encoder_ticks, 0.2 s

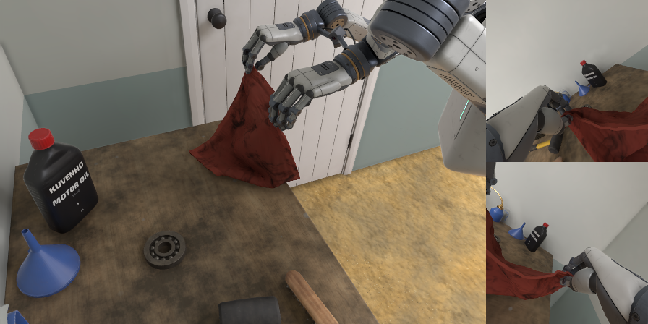R joints 45 41 -37 113 -139 50 -158, 543 -72 205, 48 29 -83, 71 43 56, 0, tips 16 44 125, 22 59 126, 3 55 126, -13 48 122, -28 50 109. L joints 129 20 -122 130 67 -105 138, 429 142 228, 36 30 -88, -70 -54 -47, 3, tips 15 -47 122, 21 -65 125, 4 -65 124, -13 -63 121, -28 -64 109. Torso joints 614. Camera 346 736 661, 20 -71 -67, -96 -27 0
2555,2519,1623,3339,467,2614,247,0,16,44,125,22,59,126,3,55,126,-13,48,122,-28,50,109,3516,2275,663,3525,2809,850,3622,3,15,-47,122,21,-65,125,4,-65,124,-13,-63,121,-28,-64,109,614

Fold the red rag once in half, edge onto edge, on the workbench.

2662,2512,1628,3298,561,2680,218,0,18,72,112,20,42,119,4,46,122,-13,48,122,-28,50,109,3611,2279,677,3531,2881,884,3582,0,18,-63,114,20,-55,122,4,-62,123,-13,-63,121,-28,-64,109,614
